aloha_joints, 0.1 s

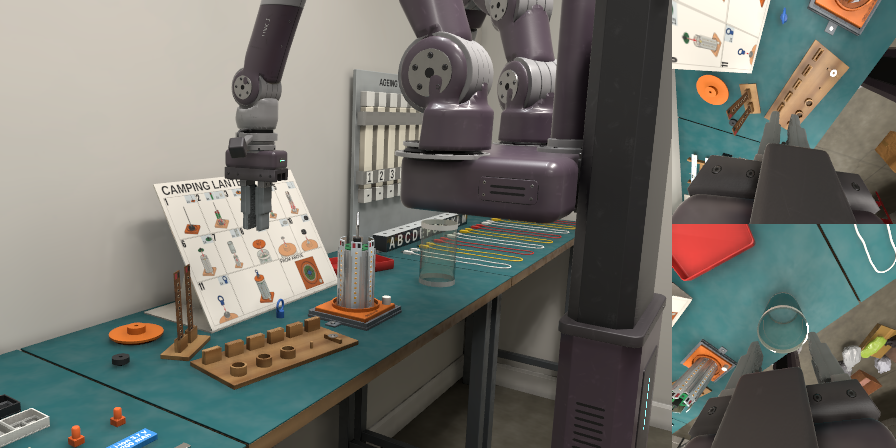R joints 36 19 36 106 0 19 -6, 319 -376 201, -1 1 -100, -50 -87 0, 65. L joints 2 18 33 106 0 22 -80, 393 202 220, 1 0 -100, -98 -21 -1, 14. Torso joints 816. Base. Camera -304 978 407, 56 -81 -18, -82 -57 2
[0.039, 0.320, 0.583, 1.852, -0.007, 0.378, -1.393, 0.15, 0.626, 0.337, 0.627, 1.857, 0.001, 0.332, -0.102, 0.69, 0.816, 0.000, 0.000, 0.000]

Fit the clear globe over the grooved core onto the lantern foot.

[0.039, 0.319, 0.583, 1.852, -0.007, 0.378, -1.393, 0.15, 0.627, 0.338, 0.626, 1.857, 0.001, 0.333, -0.103, 1.00, 0.816, 0.000, 0.000, 0.000]
